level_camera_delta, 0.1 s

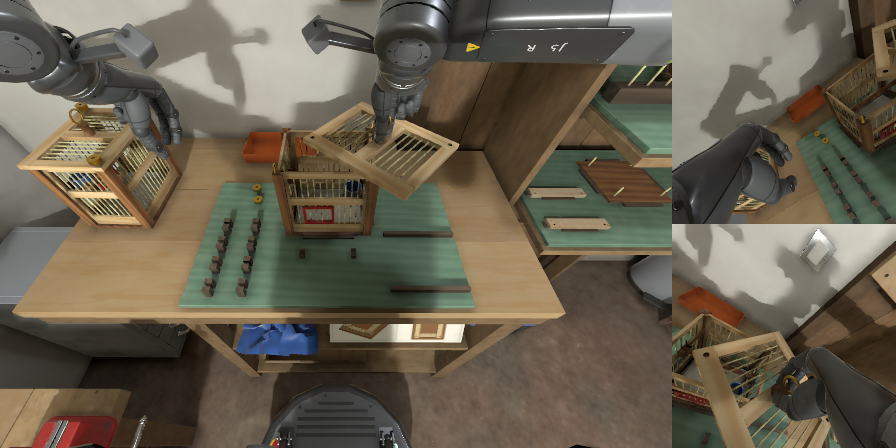R 79 282 423, 0 100 0, 18 0 98, 6, tips 17 39 124, 22 62 123, 4 58 121, -10 40 66, -21 39 60. L -271 272 378, 0 100 0, 0 0 -100, 20, tips 15 -30 124, 23 -65 125, 6 -64 125, -10 -40 66, -21 -39 59. Base. Head 0 50. Camera 1396, 0 79 62, 100 0 0

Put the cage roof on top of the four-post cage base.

R477500515500481501494t500520492i499489496m500492496r500500500l500500500 L500500500500500500499t500500500i500500500m500500500r500500500l500500500 B500500500
